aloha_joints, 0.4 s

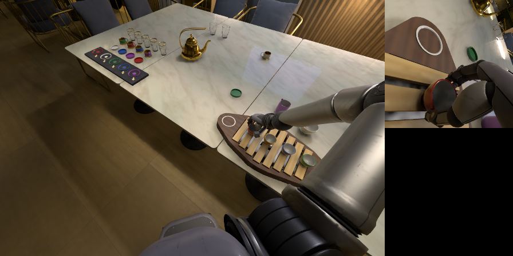R joints 144 50 -20 105 -32 7 -23, 443 -407 83, -2 -7 -100, 100 0 -2, 46, tips 14 8 105, 18 67 105, 3 67 106, -8 34 55. Torso joints 763. Base. Head -15 55. Camera 120 -21 675, 56 -15 -82, -26 -97 0
[2.519, 0.878, -0.354, 1.839, -0.567, 0.130, -0.406, 0.57, 0.014, 0.008, 0.105, 0.018, 0.067, 0.105, 0.003, 0.067, 0.106, -0.008, 0.034, 0.055, 0.763, 0.000, 0.000, 0.000, -0.262, 0.958]

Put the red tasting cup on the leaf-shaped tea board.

[2.506, 0.880, -0.348, 1.835, -0.567, 0.136, -0.406, 0.57, 0.014, 0.008, 0.105, 0.018, 0.067, 0.105, 0.003, 0.067, 0.106, -0.008, 0.034, 0.055, 0.763, 0.000, 0.000, 0.000, -0.262, 0.958]
